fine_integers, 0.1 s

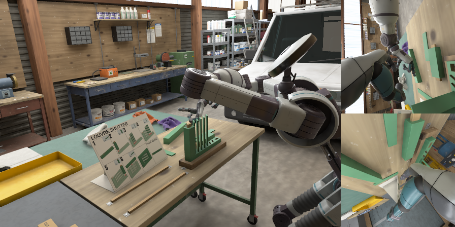R 755 -226 164, 78 62 -7, -51 57 -65, 85, tips 22 -14 152, 22 129 153, 9 54 93. L 560 -169 275, 72 34 -61, -43 90 -1, 29, tips 24 -24 133, 24 -92 135, 9 -54 92. Base. Camera 231 1321 708, 35 -89 -30, -93 -35 -6
75496,-22554,16445,-10386,12672,-286,8518,2194,-1378,15161,2219,12913,15300,852,5447,9285,56028,-16902,27524,-4926,21787,2358,2885,2426,-2390,13346,2449,-9192,13497,865,-5439,9241,0,0,0

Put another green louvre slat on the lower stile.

76071,-21548,16826,-9075,13766,395,8539,2190,-1389,15157,2212,12932,15302,807,5447,9250,56019,-16909,27529,-4925,21785,2357,2928,2382,-2439,13377,2450,-9240,13506,866,-5441,9254,3,-10,-3
